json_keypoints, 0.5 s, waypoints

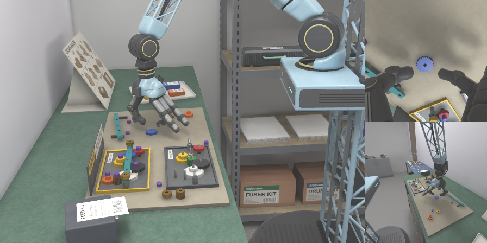R 643 66 47, -3 2 -100, -90 42 4, 47, tips 0 -37 159, 30 124 157, 0 34 160, -30 122 160. Base. Camera 406 1512 639, 8 -92 -37, -100 -7 -3
{"arm": {"points": [646.3, 63.2, 166.8, 673.0, 51.5, 45.6, 612.0, 80.2, 48.2], "thumb": [0.0, -36.8, 158.6], "index": [30.3, 124.3, 157.4], "middle": [0.0, 33.9, 160.4], "ring": [-30.3, 121.7, 159.7]}, "base": [0.0, 0.0, 0.000]}

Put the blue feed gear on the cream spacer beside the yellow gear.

{"arm": {"points": [645.7, 63.4, 143.8, 669.9, 53.0, 22.7, 614.1, 79.1, 25.0], "thumb": [0.0, -34.2, 157.5], "index": [30.3, 123.5, 157.5], "middle": [0.0, 29.4, 158.6], "ring": [-30.3, 123.7, 157.6]}, "base": [0.1, 0.0, 0.000]}
